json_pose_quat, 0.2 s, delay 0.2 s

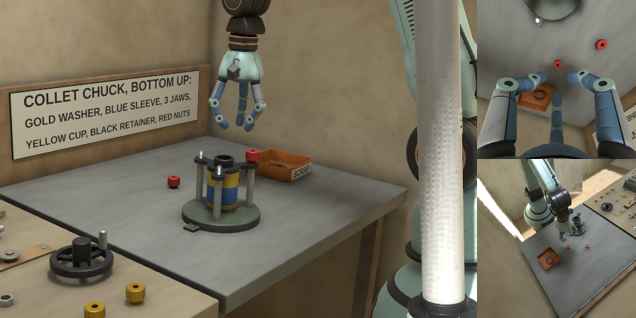R 424 -39 145, 0 1 -100, 100 -5 0, 39, tips 0 -27 147, 24 13 146, -23 14 146. Base. Camera -313 936 434, 57 -77 -29, -79 -61 6
{"arm": {"position": [0.424, -0.039, 0.145], "rotation": [0.005, -0.723, -0.690, -0.003], "gripper": 0.039, "thumb": [0.000, -0.027, 0.147], "index": [0.024, 0.013, 0.146], "middle": [-0.023, 0.014, 0.146]}, "base": [0.000, 0.000, 0.000]}

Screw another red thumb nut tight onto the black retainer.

{"arm": {"position": [0.432, -0.046, 0.080], "rotation": [-0.001, -0.415, -0.910, -0.002], "thumb": [0.000, -0.028, 0.147], "index": [0.025, 0.013, 0.146]}}
